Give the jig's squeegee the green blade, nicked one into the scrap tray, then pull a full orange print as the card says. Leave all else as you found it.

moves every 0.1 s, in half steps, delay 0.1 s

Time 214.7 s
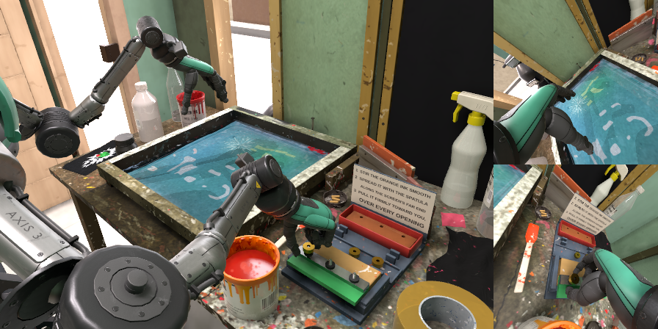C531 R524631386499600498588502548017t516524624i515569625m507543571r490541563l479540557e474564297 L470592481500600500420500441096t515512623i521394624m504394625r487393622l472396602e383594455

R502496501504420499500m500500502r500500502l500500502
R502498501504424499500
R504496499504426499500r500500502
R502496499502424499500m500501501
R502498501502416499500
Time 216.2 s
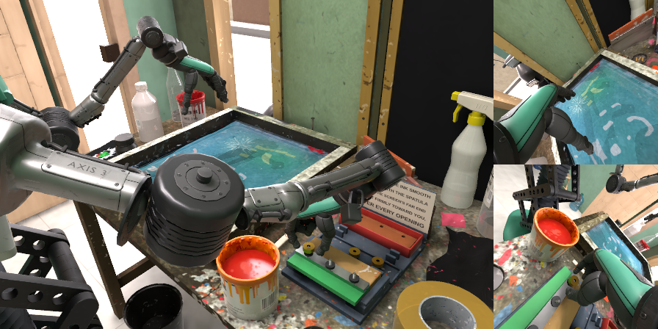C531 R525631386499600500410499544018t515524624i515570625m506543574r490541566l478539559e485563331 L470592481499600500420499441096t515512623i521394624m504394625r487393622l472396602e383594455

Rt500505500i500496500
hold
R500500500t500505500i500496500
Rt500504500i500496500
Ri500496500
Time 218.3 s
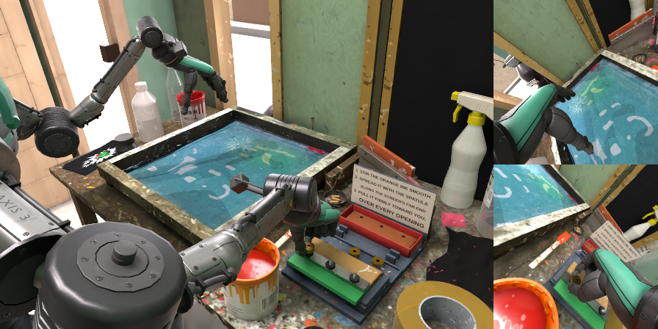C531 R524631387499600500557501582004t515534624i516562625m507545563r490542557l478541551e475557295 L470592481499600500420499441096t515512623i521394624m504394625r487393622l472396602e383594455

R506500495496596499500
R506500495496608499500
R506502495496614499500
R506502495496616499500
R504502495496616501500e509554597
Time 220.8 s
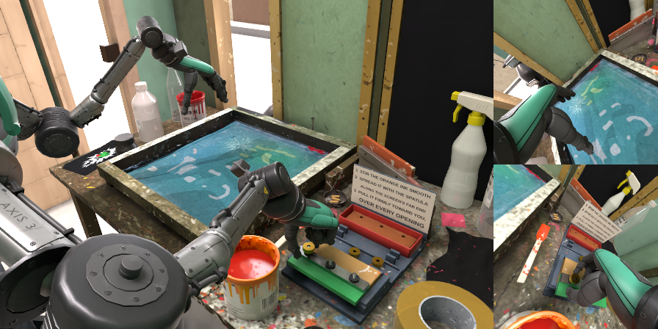C531 R524631386499600499578502562018t515524624i515569625m507544570r490541562l478539556e475559296 L470592481500600500420500441096t515512623i521394624m504394625r487393622l472396602e383594455

R500498500504424499500m500500502r500500502l501500502
R502496499504426499500m500500502r500500502
R502498499502426499500m499500502
R504496499502420499500m499500502l500500501
R502498501504410499500
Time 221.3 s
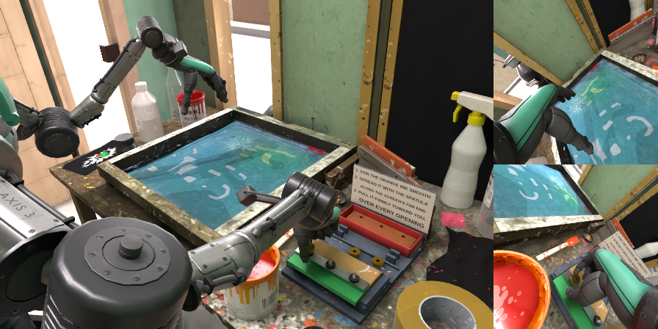C531 R525631386500600499522501598018t515524624i515570625m506543573r490540566l479539559e477557297 L470592481499600500420500441096t515512623i521394624m504394625r487393622l472396602e383594455

R500498500504402499500m500500501
R500498500502392499500e532522591
R502498501501386498500
R502498501501384498500
R500498500501406498500
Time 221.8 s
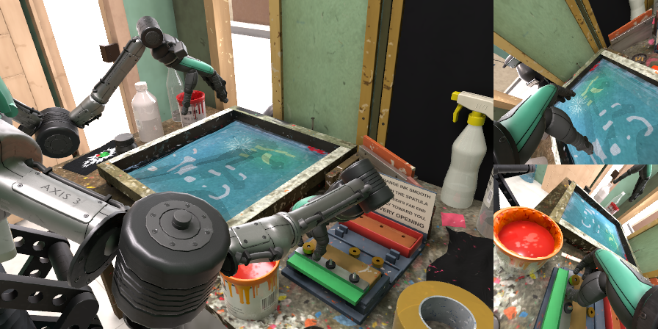C531 R525631385500600501437499578018t515524624i515570625m506543574r490540566l479539560e483563316 L470592481499600500420500441096t515512623i521394624m504394625r487393622l472396602e383594455

R500496500498450499500
hold
R501500496498498499500
R501500498
hold
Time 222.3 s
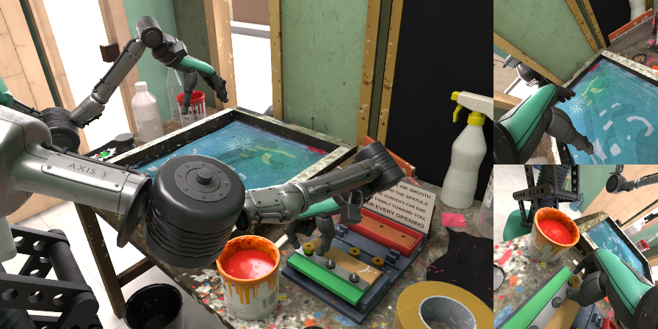C531 R525631385499600500410499544018t515524624i515570625m506543574r490540566l479539560e485563331 L470592481500600500420500441096t515512623i521394624m504394625r487393622l472396602e383594455

hold
hold
R500502500
hold
hold
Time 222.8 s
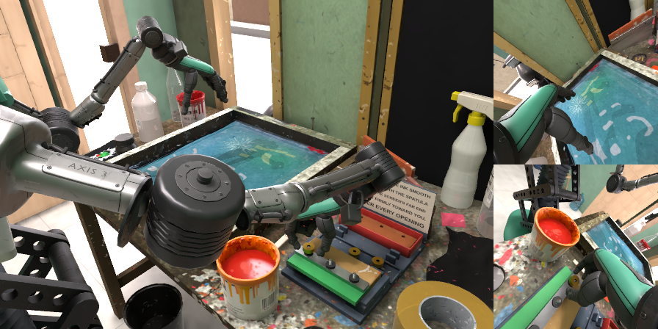C531 R525631385499600500410499544018t515524624i515570625m506543574r490540566l479539560e485563331 L470592481499600500420500441096t515512623i521394624m504394625r487393622l472396602e383594455

hold
Rt500504500i500496500
hold
Rt500504500
Rt500504500i500496500
Ri500496500
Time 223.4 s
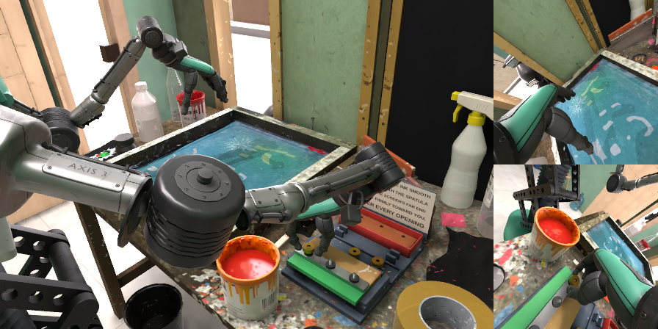C531 R525631385499600500410499544012t515528624i515566625m506543574r490540566l479539560e485563331 L470592481499600500420500441096t515512623i521394624m504394625r487393622l472396602e383594455

Rt500499500i500501500
Rt500504499i500495499m500500499r500500499l500500499
Rt501511497i502489497m500500497r500500497l501500497
Rt502517495i503483495
Rm500500497r500500497l501501497
R500498500500520500500i502485495m500500497r500500497l501500497
R500500500498564499500m500500497l500500498e491500426
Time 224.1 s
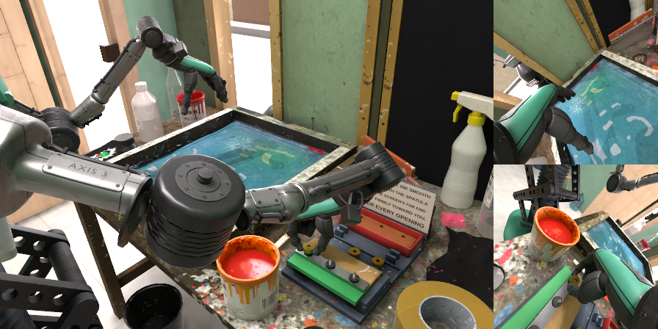C531 R525631386499600500410499544006t515531624i516562625m506543571r490540563l479539556e485563331 L470592481499600500420499441096t515512623i521394624m504394625r487393622l472396602e383594455

R498500499498598499500m500500497r500500497l500500498
R499500498500612500500m500500497l500500498
R498500499499612502500m500500497r500501497l500501498
R500500500499606502500e472470410
R500502500500598500500m500501497l500501499
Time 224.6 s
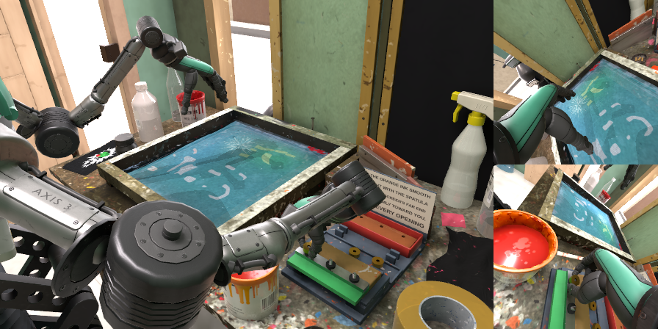C531 R525631386500600499469501595006t514532624i516562625m506543566r490540559l479540553e480562307 L470592481500600500420500441096t515512623i521394624m504394625r487393622l472396602e383594455

R500502500500586500500r500501499l500501499
R500500500500578500500
R500500500500574500500
R500500500498572499500m500501499r499501499l500501499
R500502500498574499500
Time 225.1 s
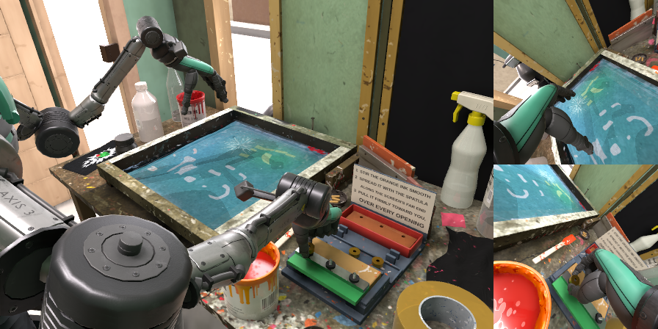C531 R525631387500600500543500590007t515532624i516562625m506544563r490541557l478541552e476556296 L470592481499600500420499441096t515512623i521394624m504394625r487393622l472396602e383594455

R501502498500576500500
R501500498500586500500
R502500499498602501500
R502500499498612501500
R502500499498616501500
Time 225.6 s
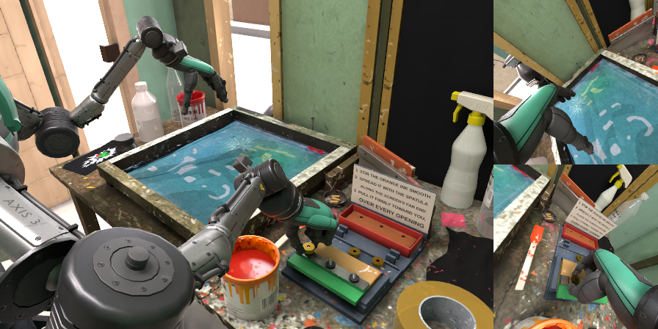C531 R525631387499600501593500537007t515532624i516563625m506545562r490542556l478542551e476562299 L470592481499600500420500441096t515512623i521394624m504394625r487393622l472396602e383594455

R502500499496616501500
R502500499496614501500
R501500498498614501500
R501500498498612501500e498530604
R499500498496580501500
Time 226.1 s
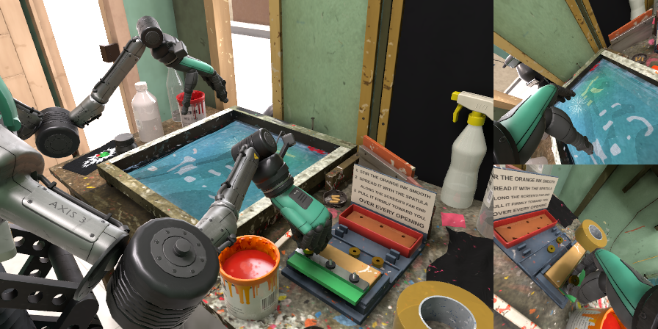C531 R526631387500600501579501439008t516531624i516562625m506545562r490542556l478542551e477576322 L470592481499600500420500441096t515512623i521394624m504394625r487393622l472396602e383594455

R498500499498536501500
hold
R499500498500500500500
Rt502514496i501487496r500501500
R498500499500502500500t501506498i501494498
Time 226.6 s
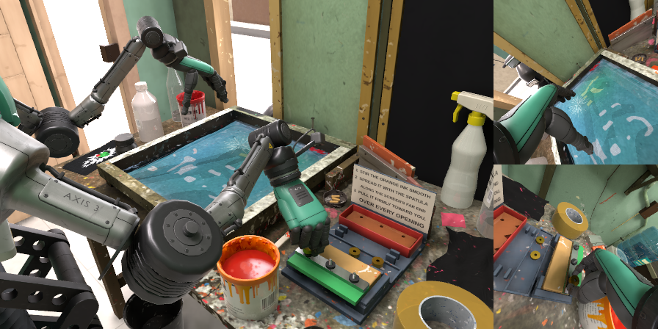C531 R526631387500600501552501415008t516531624i516562625m506545562r490542556l478542551e477578332 L470592481499600500420500441096t515512623i521394624m504394625r487393622l472396602e383594455

R500498500500504500500t499500500i501500500r500499500
R500498500500472500500t499499500i500501500r500499500
R500498500500424500500t500498500i500502500
R498500499502394499500t500498500i500502500
R496500499502386499500t500497500i500503500e502456394
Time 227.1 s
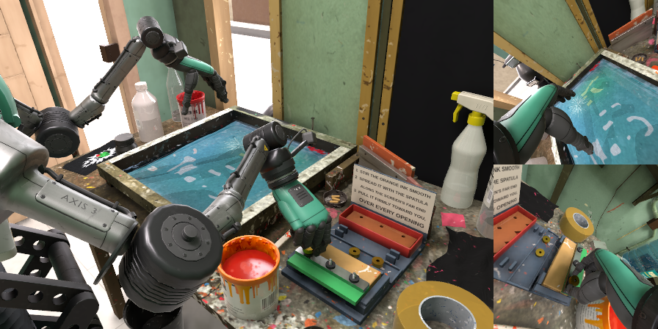C531 R526631387500600500570500429011t516529624i516564625m506545562r490542556l478542551e477577326 L470592481499600500420499441096t515512623i521394624m504394625r487393622l472396602e383594455

R496498499502386499500t499497500
R498498499502384499500m500500501r500500501l500500501
R498498499502384499500t500498500i500502500m500499505r500500503l500498504
R496498499502384501500i499502500m500499506r500499504l500499503
R498498499504396501500m500500506r500499507l501499504e497446455
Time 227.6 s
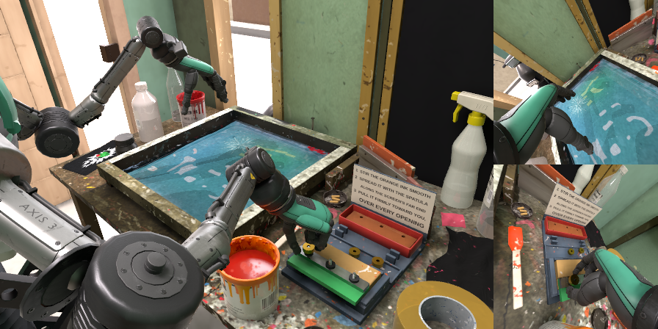C531 R525631387500600499597500524016t515525624i516568625m506545564r490542558l478541552e476565301 L470592481500600500420499441096t515512623i521394624m504394625r487393622l472396602e383594455

R500498500504412499500t500499500m500500506l500500503
R502496501504422499500i500501500m500500502r500500504l501498504
R502496501504426501500m500500502r500500502
R502496499504430499500m500500502r500500502l501499503
R502498499502430499500
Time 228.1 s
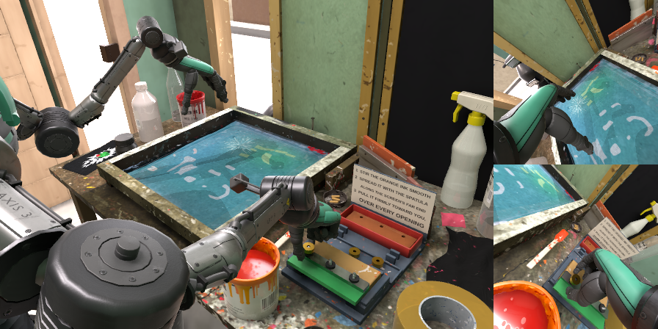C531 R524632386499600499550501586018t515524624i515570625m506544571r490541565l478539558e476556295 L470592481499600500420500441096t515512623i521394624m504394625r487393622l472396602e383594455

R502500499502426499500m500500502
R502498501502416501500
R500498500502406499500m500499501e522524559
R500496500502396499500
R501498498502390499500
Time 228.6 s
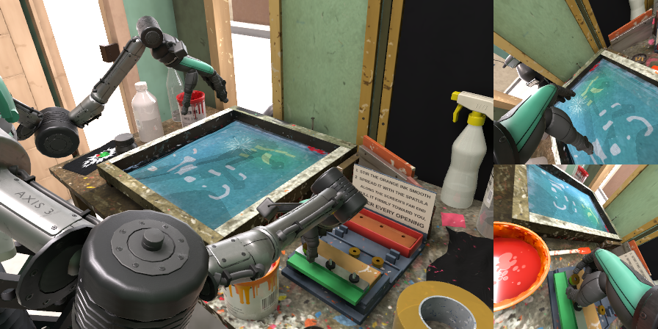C531 R525632386500600500482500598018t515524624i515570625m506544574r490541566l479539560e479560304 L470592481499600500420500441096t515512623i521394624m504394625r487393622l472396602e383594455

R500498500502386499500
R502498501501390498500
R500498500500426500500
R501498498498468499500
hold
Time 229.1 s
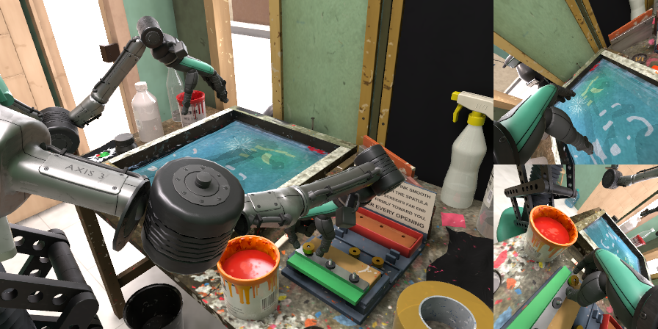C531 R525631386499600502412499547017t515524624i515570625m507543574r490541566l479539560e485563330 L470592481499600500420499441096t515512623i521394624m504394625r487393622l472396602e383594455

R499500498498500499500
Rt500501500i500499500
Rt500504500i500496500
hold
Ri500496500
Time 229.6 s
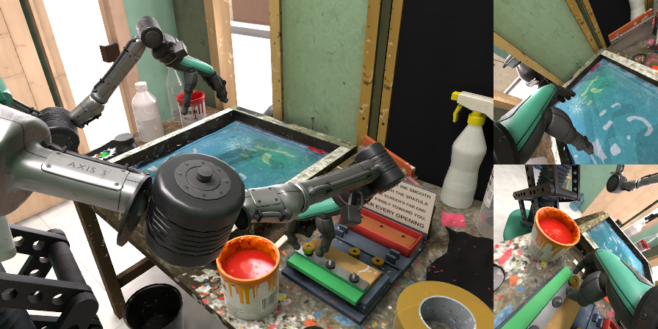C531 R525631385499600500410499544016t515525624i515569625m507543574r490541566l479539560e485563331 L470592481499600500420500441096t515512623i521394624m504394625r487393622l472396602e383594455

Rt500503500i500496500
Ri500496500
Rt500503500
Ri500497499
Rt500507498i501492497m500500498r500500497l500500498
Rt500506498i501493498m500500497l501500497
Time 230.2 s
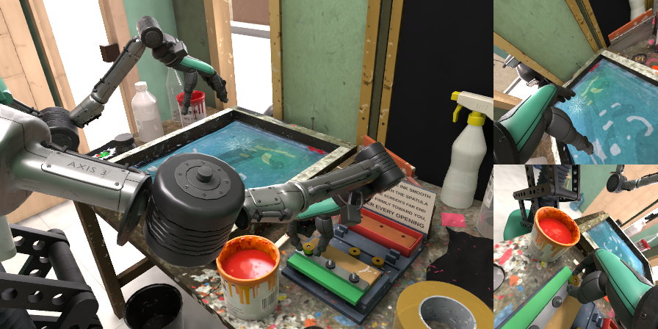C531 R525631385500600500410499544008t516530624i515563625m507543574r490541566l479539560e485563331 L470592481499600500420500441096t515512623i521394624m504394625r487393622l472396602e383594455

R500500500500506500500m500500497r500500497
R500500500500542500500t500506499m500500497r500500497l501501497e498498451
R499500502498584499500i501493499m500500497r500500497
R500500500498608501500t500507498m500500497r500500497l500500498
R500500500499612502500t501508498i501491497m500500497r500500497l500500498
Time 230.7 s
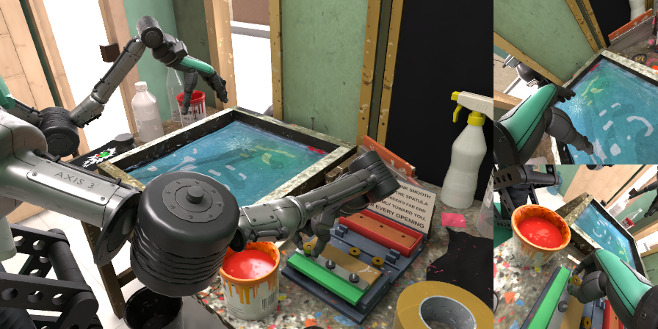C531 R525632386500600499434501575006t515532624i516562625m507543569r490541561l479540555e484563321 L470592481500600500420499441096t515512623i521394624m504394625r487393622l472396602e383594455

R502500501500608500500t501510497i501489496m500500497l500500498e471474400
R502502501500602500500t501510497i501487496m500500497r500501497l500501498
R502502501500594500500t502512496i502485495m500500497l500501498
R502500499500582500500t501513496i502485495m500501498
R502500499500576500500m500501498r500501499l500501499
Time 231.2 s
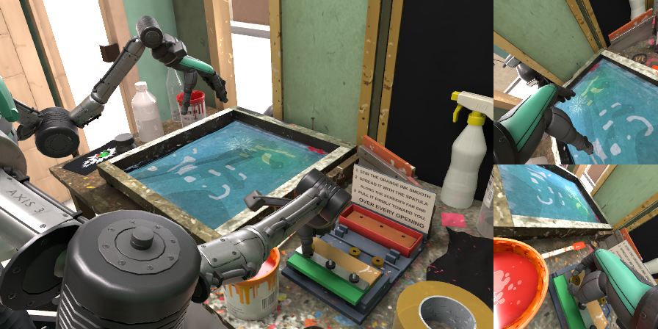C531 R524631387499600499518501598005t516533623i516562625m507543564r490541557l479541552e478557299 L469592481500600500420500441096t515512623i521394624m504394625r487393622l472396602e383594455

R502500499498574499500m500501499
R502500499498574499500r499501499
R503500497498574499500
R503502497498578499500
R505502497498594499500
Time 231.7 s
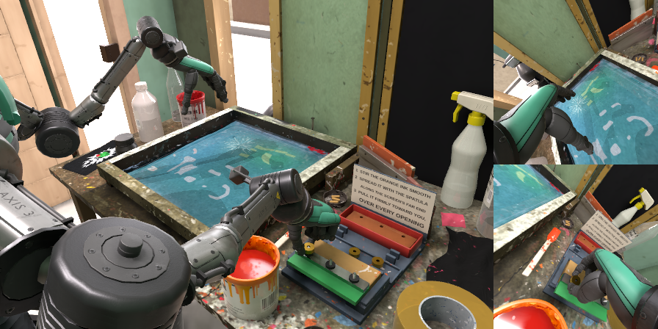C531 R524631387499600500574501567005t516533623i516562625m507545563r490542556l478542551e476556295 L470592481499600500420499441096t515512623i521394624m504394625r487393622l472396602e383594455

R506500495496608499500
R506500495496616499500
R503500497496616499500
R503502497498614501500
R501502496498614501500e505544602
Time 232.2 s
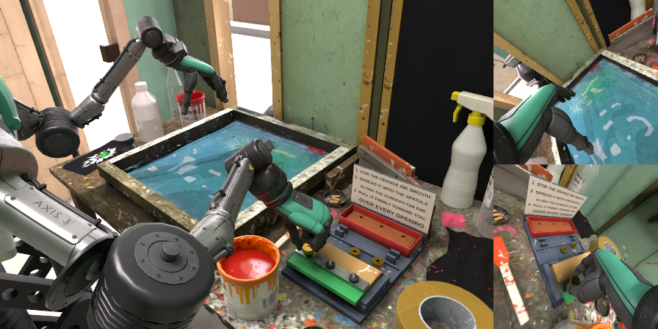C531 R525631387500600501597500476006t517532624i516561625m507545563r490542556l478542551e478569309 L470592481499600500420499441096t515512623i521394624m504394625r487393622l472396602e383594455

R501500496498614501500
R499500498496600501500
R498502499498558501500
R498500499498520501500
R496500499
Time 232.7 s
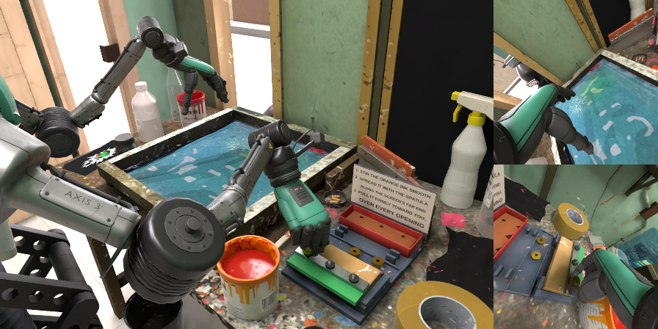C531 R526631387500600501552500415006t516532624i516560624m507545563r490542556l478542551e477577331 L470592481499600500420499441096t515512623i521394624m504394625r487393622l472396602e383594455

hold
Rt501513496i502488496r500501499
R499502502500500500500t500506498i501495498
R499500502t500499500i500501500r500499500
R500500500502470501500r500499500
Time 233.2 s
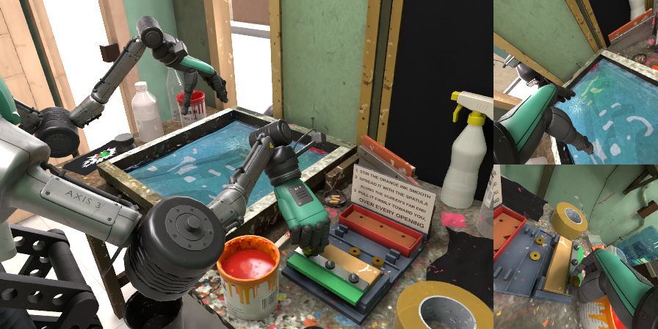C531 R526631387500600500551500414007t516532624i516562625m507545563r490543556l478542551e477577332 L470592481499600500420499441096t515512623i521394624m504394625r487393622l472396602e383594455

R498498499502424501500t500498500i500501500e506478429
R499498498502394499500t500498500i500501500
R497498497501384498500t499496500i500503500
R497500497501382498500t498495500i499505500m500499505r500499502l501498502
R496500499502382501500t498495500m500498507r500499506l501498505e494442402
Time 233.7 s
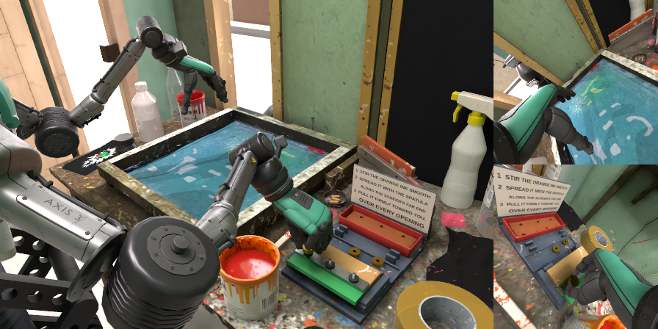C531 R526631387500600500596500471013t516527624i516565625m507545563r490542556l478541551e478572316 L470592481500600500420500441096t515512623i521394624m504394625r487393622l472396602e383594455

R494498500502382501500t499498500i500504500m500498507r500499505l500499504
R494498500502382499500m499500505l500499503
R494498498504392499500m499501504r500500502l500500502
R496496499504410501500m500500502r500500502e500456473
R498496499504420499500m500500502r500500502l501500502
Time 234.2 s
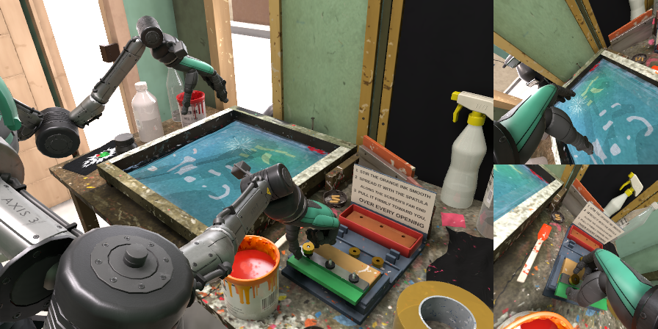C531 R525632387499600499577501564018t515524624i516570625m506543572r490540562l478539557e476559297 L470592481500600500420500441096t515512623i521394624m504394625r487393622l472396602e383594455

R500496500504424499500m500501502r500500502
R501498498502428499500m500501501r500500502l500500502
R502496499502430499500r500500502
R501498498502426499500l500500501
R500498500504418499500
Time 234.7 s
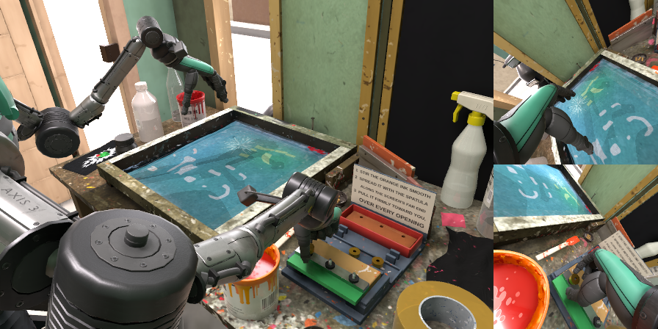C531 R525632386500600499522501598018t515524624i516570625m506544574r490540566l478539559e477555297 L470592481499600500420500441096t515512623i521394624m504394625r487393622l472396602e383594455

R500498500504410501500
R500498500502400499500
R500498500502390499500e529518598
R501498498502386499500
R502496499501388498500
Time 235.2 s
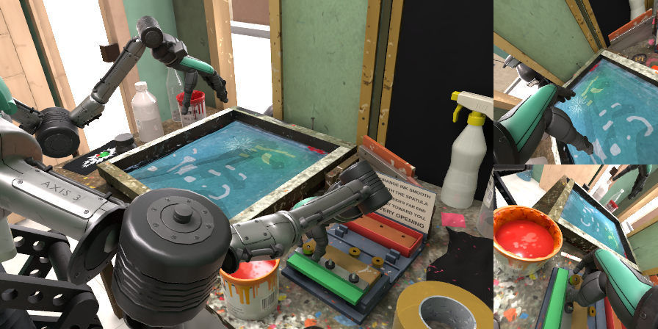C531 R525632386500600501439499579018t515524624i516570625m506544574r490540566l478539560e482562313 L470592481499600500420500441096t515512623i521394624m504394625r487393622l472396602e383594455

R500498500499422498500
R500498500498464499500
hold
hold
hold
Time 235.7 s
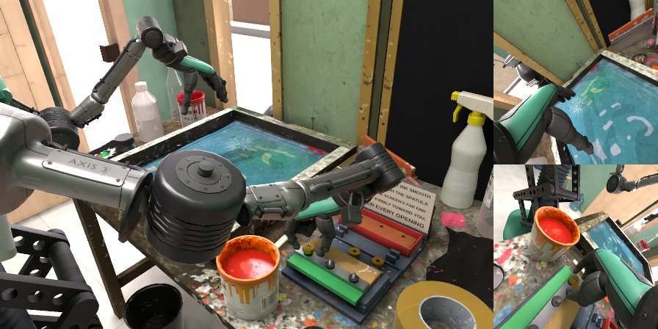C531 R525631386499600501410499544018t515524624i516570625m506544574r490540566l478539560e486562331 L470592481499600500420500441096t515512623i521394624m504394625r487393622l472396602e383594455

hold
Rt500504500i499498500
Ri500492500
Rt500504500
Rt500503500i500497500
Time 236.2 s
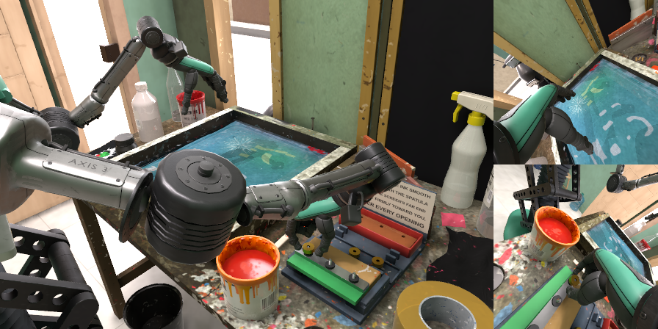C531 R525631386499600500410499544013t515527624i515566625m506544574r490540566l478539560e486562331 L470592481499600500420499441096t515512623i521394624m504394625r487393622l472396602e383594455

Rt500503500i500502500
Rt500503500
Ri500496499
Rt501508498i501489498m500500497r500500498l501500498
Rt501514495i502484495r500500497
Rt501512496i502487496m500500497l501501497
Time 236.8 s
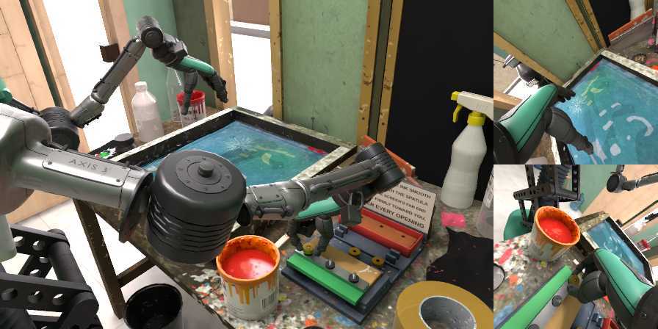C531 R525631386499600500410499544007t515531624i515563625m506544572r490540565l479539558e486562331 L470592481499600500420500441096t515512623i521394624m504394625r487393622l472396602e383594455

R500500500500518500500t501513496i502486496m500500497r500500497
R500500500498560499500m500500497r500500497l501500498
R500500500498596499500t502514496i502486496m500500497l500500498e482496390
R500500500500612500500i502485495m500500497r500500497l500500498
R500500500499612502500i502484495m500500497l500500498
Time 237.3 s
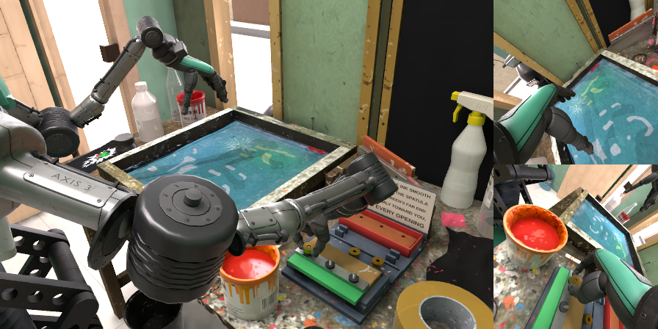C531 R525632386500600499440501580006t514532624i516563625m507544568r490540561l479540555e484562319 L470592481500600500420500441096t515512623i521394624m504394625r487393622l472396602e383594455

R500500500499606502500m500500497r500501497l500501498
R500502500500598500500
R500502500500588500500m500501498r500501498l500501498
R500502500500578500500
R500502500498570499500
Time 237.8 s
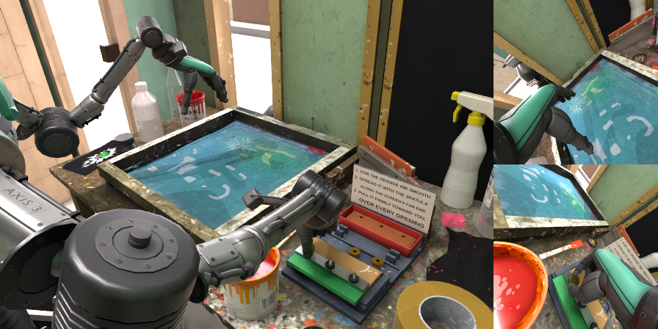C531 R525631387499600500524500597007t515532624i515563625m507544564r490541557l478541552e478556298 L470592481500600500420499441096t515512623i521394624m504394625r487393622l472396602e383594455

R500502500498570499500m500500499r500501499l500501499
R501502498500572500500
R502500499500574500500
R502502499498584499500
R502502499498600501500
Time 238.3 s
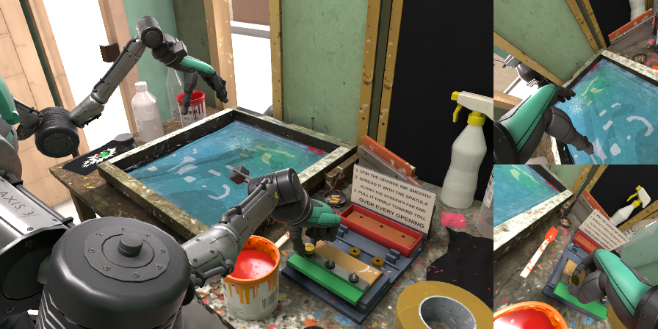C531 R525631387499600500577500564007t515532624i515562625m507545563r490542556l478542551e476556296 L470592481499600500420499441096t515512623i521394624m504394625r487393622l472396602e383594455

R502500499498612501500t502513496i502486495r499501500e513546556
R504500499498616501500t502515496i502485495
R504500501498614499500
R502500501498614501500
R502500501498614501500e507542604
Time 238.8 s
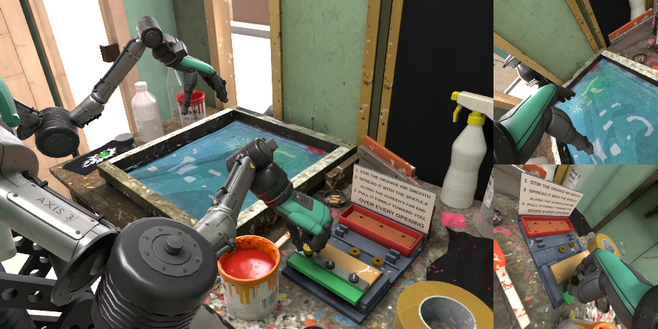C531 R526631387500600501596500471008t515530624i515561625m507545563r490543556l478542551e478568310 L470592481499600500420500441096t515512623i521394624m504394625r487393622l472396602e383594455

R502502501498614501500
R500500500496590501500
R498500499498546501500
R498500499499512502500
Rt503510497i501491498
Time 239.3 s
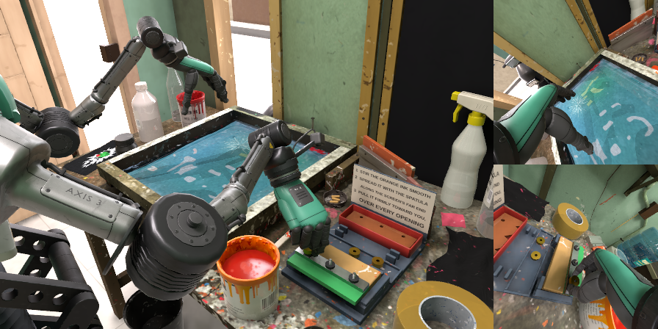C531 R526631387500600500552500415007t514531624i515562625m507545563r490543556l478542551e478576331 L470592481499600500420499441096t515512623i521394624m504394625r487393622l472396602e383594455

Rt503506498i501496499
R499500502500500500500t501504499i500497499
R501500502500504500500t499501500i500499500
R502500501500492500500t499500500i500499500
R500500500502446501500t500499500i500500499
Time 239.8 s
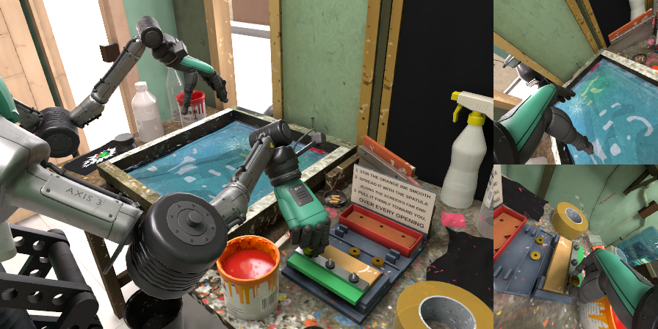C531 R526631387500600500552500414009t514530624i515564625m507545563r490543556l478542551e478576332 L470592481499600500420500441096t515512623i521394624m504394625r487393622l472396602e383594455

R498500499502400499500t500498500i500501499e506470410
R496498499501380498500t500497500i500502500
R497498497501378498500t500494500i500505501m500500502r500499502l500499501
R497500497502378501500m500499506r500500504l501497503
R496500499502378501500t501497500i500503500r500499504l500499504e487440409
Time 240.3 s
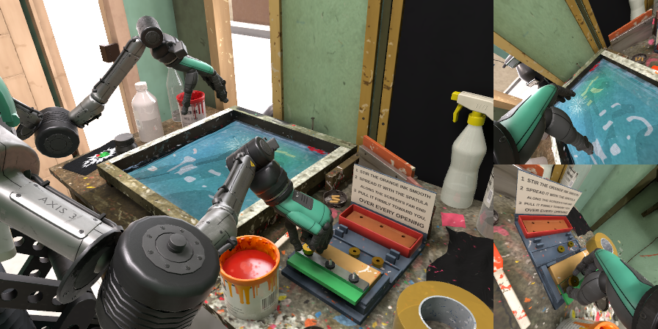C531 R526631387500600500599500488016t514525624i515567625m507544564r490542557l478541551e479569312 L470592481500600500420500441096t515512623i521394624m504394625r487393622l472396602e383594455

R496500499502380499500t501500500i500502500m500500506r501497504l501499503
R496498499504386499500m500500502r500498504l501499505e494444450
R499498498504404501500m500500502r500499505
R502496499504422501500m499500502l500500504
R502498499504430501500l500500502
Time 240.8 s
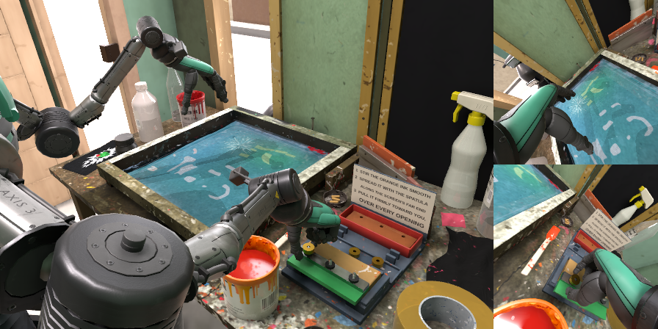C531 R525632387499600499566501575018t515524624i515570625m507544570r490540565l479539558e477555296 L470592481499600500420500441096t515512623i521394624m504394625r487393622l472396602e383594455

R502498499504432499500m500500502
R502498499502430499500m500500502
R500498500502430499500m500500502
R500498500502434499500m500500502
R498498501502456501500
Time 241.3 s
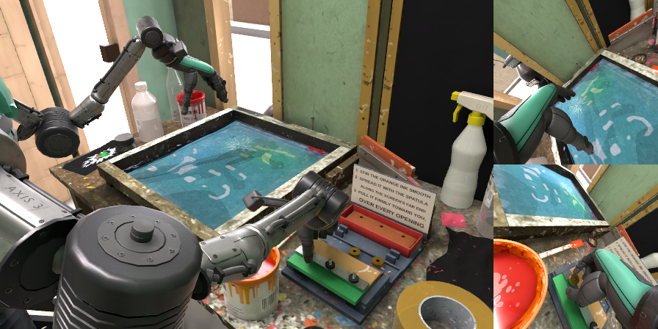C531 R525632386500600500510500599018t515524624i515570626m506543573r490540566l478539560e478555298 L470592481500600500420500441096t515512623i521394624m504394625r487393622l472396602e383594455

R498498501502482501500
hold
hold
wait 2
Rt500505500i500495500
hold
